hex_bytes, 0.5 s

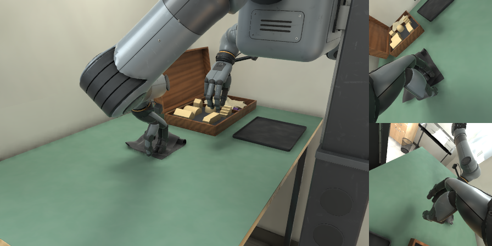R 125 295 1005, 1 100 -1, -54 0 -84, 34, tips 17 21 124, 26 72 125, 6 72 124, -13 40 67. L -78 422 901, -8 99 -15, -53 -17 -83, 30, tips 17 -24 123, 26 -70 125, 6 -70 125, -13 -40 67. Base. Camera 1224, 1 34 94, 100 -4 0

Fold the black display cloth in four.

800800800800800800A2E800800800800800800800800800800800800819866813800800800AF4800800800800800800800800800800800800800800800
